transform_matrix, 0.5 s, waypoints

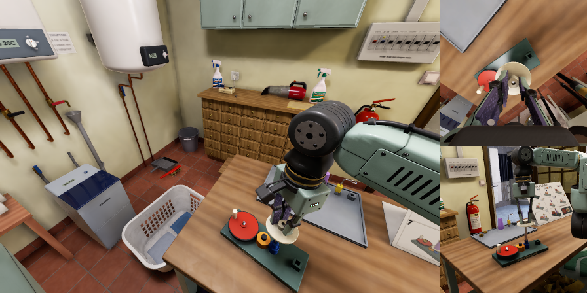R 494 19 994, 0 0 -100, -69 -72 0, 20. Base. Camera 233 43 1354, 72 40 -57, 49 -87 0
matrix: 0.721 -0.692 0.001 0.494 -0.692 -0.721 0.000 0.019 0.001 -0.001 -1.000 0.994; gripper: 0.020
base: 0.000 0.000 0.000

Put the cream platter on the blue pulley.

matrix: 0.721 -0.692 0.001 0.494 -0.692 -0.721 0.000 0.019 0.001 -0.001 -1.000 0.959; gripper: 0.014
